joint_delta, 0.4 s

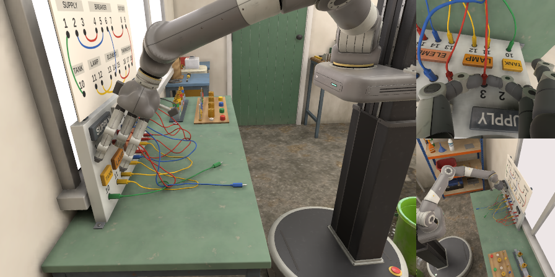R joints -53 67 -58 74 -109 -46 94, 816 244 178, 49 -4 -87, 2 100 -4, 6, tips 0 -18 158, 30 95 176, 0 11 161, -30 94 176. Torso joints 818. Camera 623 925 479, -5 -91 -41, -100 8 -4

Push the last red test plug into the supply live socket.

R515509502473502495509494t500519487i500500500m500470476r500501499
